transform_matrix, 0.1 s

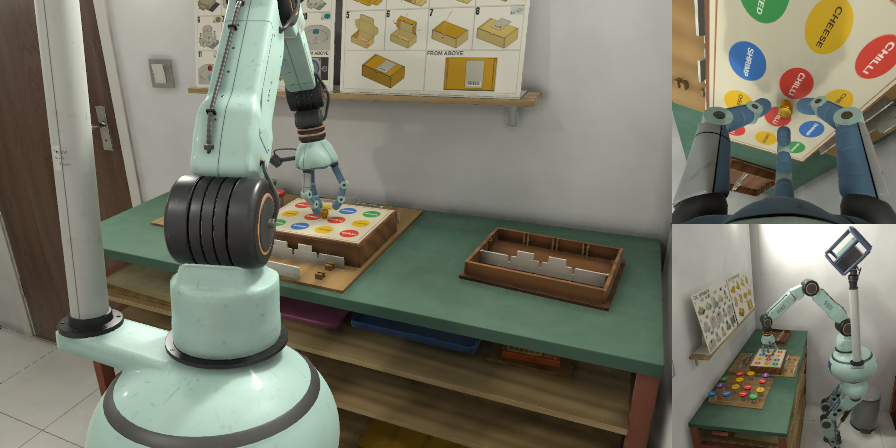R 486 136 94, -2 -12 -99, 100 -9 0, 36, tips 0 -26 147, 23 13 146, -23 13 147. Base. Camera -569 -458 535, 82 44 -37, 45 -89 -5
matrix: 0.094 0.995 -0.015 0.486 0.988 -0.095 -0.124 0.136 -0.125 -0.004 -0.992 0.094; gripper: 0.036; thumb: 0.000 -0.026 0.147; index: 0.023 0.013 0.146; middle: -0.023 0.013 0.147
base: 0.000 0.000 0.000

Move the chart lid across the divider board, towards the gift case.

matrix: 0.093 0.996 -0.014 0.486 0.988 -0.094 -0.122 0.136 -0.123 -0.002 -0.992 0.083; index: 0.022 0.013 0.146; middle: -0.022 0.013 0.147
